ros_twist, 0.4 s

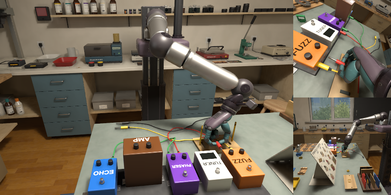R 584 160 33, 27 7 -96, 0 -100 -7, 0, tips 18 35 106, 18 57 108, 7 45 63, -10 42 56, -22 42 51. Base. Camera 1133 -158 499, -91 8 -41, 10 100 -1

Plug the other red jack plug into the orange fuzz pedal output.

twist: {linear: {x: 0.018, y: -0.005, z: 0.000}, angular: {x: 0.00, y: 0.00, z: 0.00}}
gripper: {position: 0.000}
thumb: {thumb_x: 0.000, thumb_y: 0.000, thumb_z: 0.000}
index: {index_x: 0.000, index_y: 0.000, index_z: 0.000}
middle: {middle_x: 0.000, middle_y: 0.000, middle_z: 0.000}
ring: {ring_x: 0.000, ring_y: 0.000, ring_z: 0.000}
little: {little_x: 0.000, little_y: 0.000, little_z: 0.000}
cmd_vel: {linear: {x: 0.000, y: 0.000}, angular: {z: 0.000}}
